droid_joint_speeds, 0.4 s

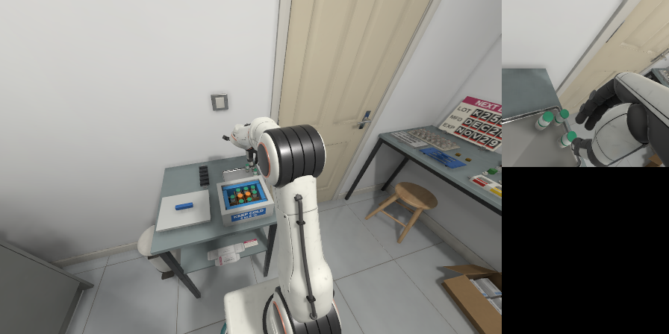R joints -1 24 96 -58 51 67, 720 -80 102, 1 -2 -100, 64 -77 2, 24, tips 21 43 177, 34 89 178, 9 89 178, -14 57 94, -30 55 84. Torso joints 494. Base. Camera 24 134 710, 73 -20 -65, -26 -97 0

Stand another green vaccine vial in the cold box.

[0.00, 0.00, 0.02, -0.01, -0.03, 0.02, 0.82, 0.000, 0.000, 0.000, 0.000, 0.000, 0.000, 0.000, 0.000, 0.000, 0.000, 0.000, 0.000, 0.000, 0.000, 0.000, 0.000, 0.000, 0.000, 0.000]
